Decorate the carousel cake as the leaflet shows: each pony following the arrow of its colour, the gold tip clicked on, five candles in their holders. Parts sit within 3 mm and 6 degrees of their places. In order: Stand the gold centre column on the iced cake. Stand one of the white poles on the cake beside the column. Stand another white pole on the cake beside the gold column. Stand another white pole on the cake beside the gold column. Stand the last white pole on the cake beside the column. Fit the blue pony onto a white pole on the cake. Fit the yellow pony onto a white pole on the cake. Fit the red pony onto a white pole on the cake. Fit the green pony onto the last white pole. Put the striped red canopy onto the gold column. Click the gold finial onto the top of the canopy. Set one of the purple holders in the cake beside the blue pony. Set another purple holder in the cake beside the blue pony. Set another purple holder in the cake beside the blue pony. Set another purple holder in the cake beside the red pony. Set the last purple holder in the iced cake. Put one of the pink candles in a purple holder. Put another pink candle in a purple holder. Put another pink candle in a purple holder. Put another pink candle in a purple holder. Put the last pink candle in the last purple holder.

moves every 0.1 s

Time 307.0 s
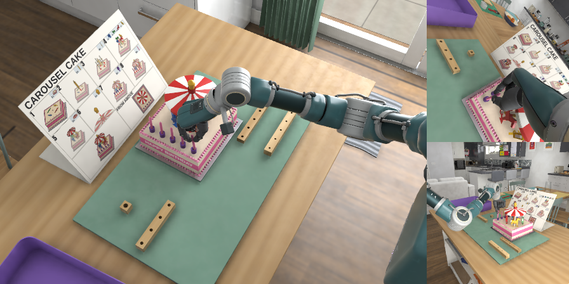C556 R489745425497600502400497500000t515538624i516555625m507544568r490541561l479540555e593720421

R501497498
hold
hold
R500499499501500500500
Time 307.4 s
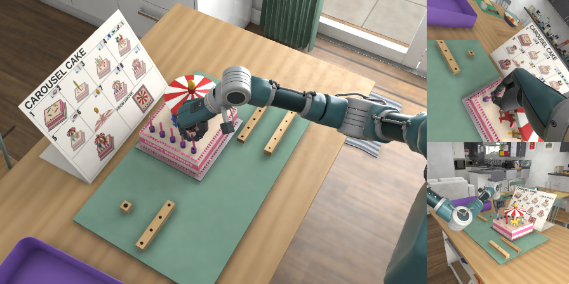C556 R489744425497600502400497500000t515538624i516555625m507544568r490541561l479540555e593720421

R499499499501500501500
hold
R500501499
R500502499
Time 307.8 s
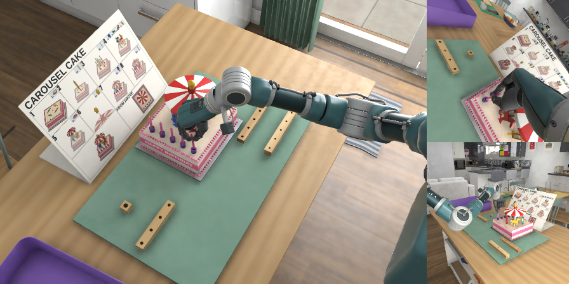C556 R488744425496600502400496500000t515538624i516555625m507544568r490541561l479540555e593720421

R500502498
R500501498
R500501498t500504499
R501502499
